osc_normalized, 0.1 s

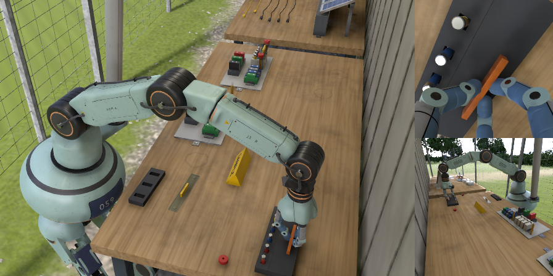R 636 91 37, 1 0 -100, 96 28 1, 10, tips 0 -11 148, 12 8 147, -11 8 146. Base. Camera 895 -664 935, -46 65 -60, 82 57 0

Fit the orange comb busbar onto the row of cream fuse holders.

[-0.001, 0.000, 0.009, 0.000, 0.000, 0.000, 1.00, 0.000, 0.000, 0.000, 0.000, 0.000, 0.000, 0.000, 0.000, 0.000, 0.000, 0.000, 0.000]
